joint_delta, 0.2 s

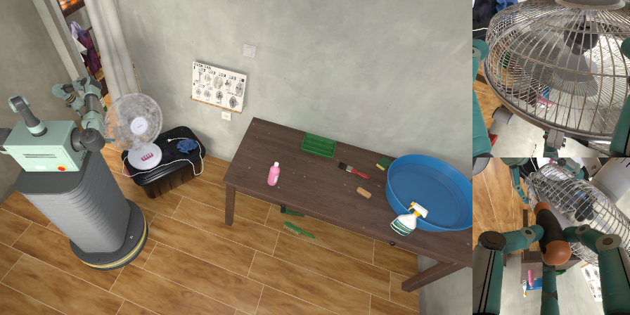R joints 103 -9 -118 76 139 -112 155, 498 -1 248, 5 -47 -88, 76 -56 34, 26, tips 0 -19 145, 16 15 146, -21 8 146. L joints 20 14 -43 70 -78 35 -52, 512 -63 24, 42 -88 -22, 76 21 62, 142, tips 0 88 142, 71 -41 145, -78 -47 141. Torso joints 393. Base. Camera -948 -871 1614, 61 -6 -79, -4 -100 4

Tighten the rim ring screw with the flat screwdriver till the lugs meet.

R478586595620383516321485t503520490i457481464m545484464 L501499498500497496503497t500493504i496502502m511508506
